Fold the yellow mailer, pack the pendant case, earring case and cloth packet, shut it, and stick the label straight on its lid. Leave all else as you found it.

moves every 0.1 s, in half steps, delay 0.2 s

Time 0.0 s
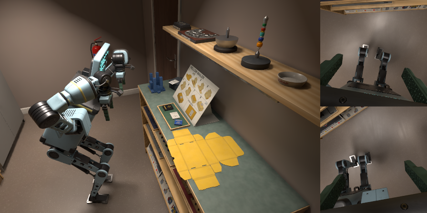C533 R422661478500600500503500400110e365623428 L425664563500600500502500400110e419636636

hold
R500496500 L500496500
R500488500e496488501 L500488500e516508493
R497478500e494476503 L497478500e523510489
R499470501e494466503 L497470500e521500488
R500462500e494460503 L500462500e516490488
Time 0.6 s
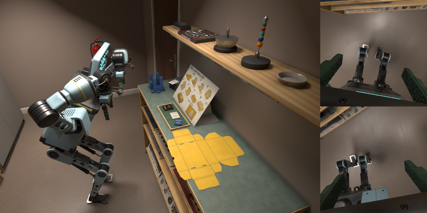C533 R422659478500600500503500400110e365621428 L425662563500600500502500400110e420636635

R500452500e494456506 L500454500e512482486
R500446500e493456507 L500448500501500499500e507476485
R499452501499500499500e494458506 L500452500e502470490
R499460501e494460503 L500460500e497464497
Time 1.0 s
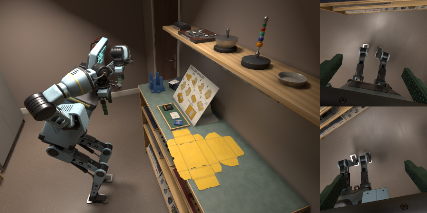C533 R421648478500600500503500400110e364610430 L425651563501600500502500400110e424633631

R500462500e494460503 L500460500e493460501
R500462500e494460503 L500462500e493460501
R500460500501500499500e494460503 L499460499e493460501
R500460500e494458503 L499460499e493460501
